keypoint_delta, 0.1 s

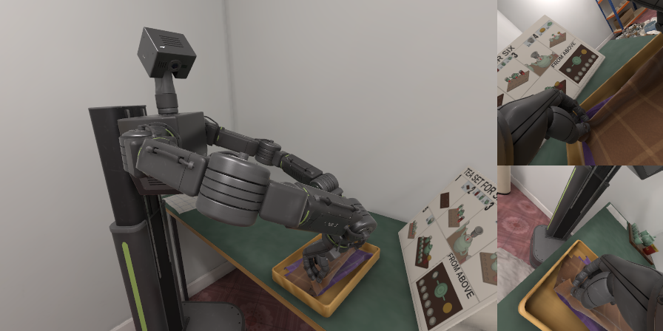R 149 440 482, 9 99 -10, -65 14 75, 0, tips 16 36 102, 19 46 104, 5 34 103, -9 36 47, -18 35 43. L 300 440 606, 9 99 -10, -65 14 75, 0, tips 15 -34 103, 20 -45 104, 5 -37 105, -8 -36 47, -18 -35 43. Base. Camera 483, -2 27 96, 100 6 0

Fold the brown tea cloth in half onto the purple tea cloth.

R508509492500500500500500500t500522488i498489495m498490493r500500500l500499500 L510510490500500501500500501t501475487i497509496m498512492r500501500l500500500 B500500500
